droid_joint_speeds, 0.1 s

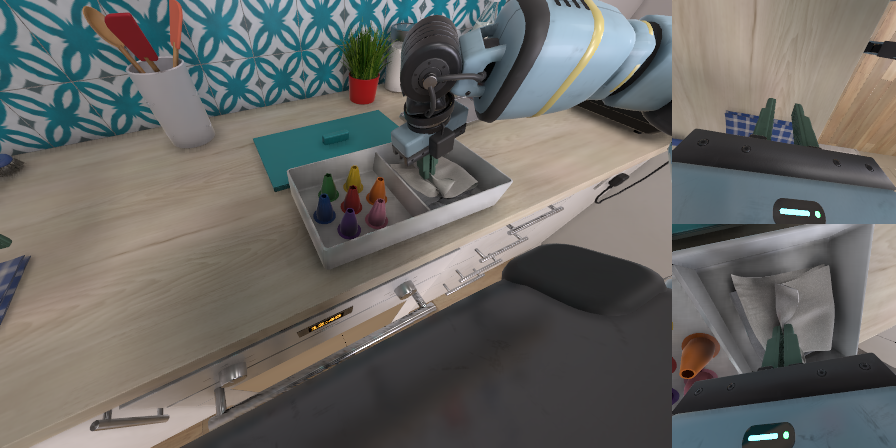R joints 145 57 -107 115 -89 105 -124, 463 -349 948, 0 -36 -93, -1 -93 35, 3. L joints 143 51 -87 108 109 -105 -31, 462 255 1038, 0 1 -100, -100 1 0, 24. Torso joints 343. Base. Head -24 52. Camera 204 -31 1237, 57 -25 -78, -41 -91 0

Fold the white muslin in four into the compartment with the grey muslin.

[0.00, 0.02, 0.00, 0.01, -0.01, 0.00, 0.00, 0.80, 0.00, 0.00, 0.00, 0.00, 0.00, 0.00, 0.01, 0.78, 0.000, 0.000, 0.000, 0.00, 0.00, 0.00]
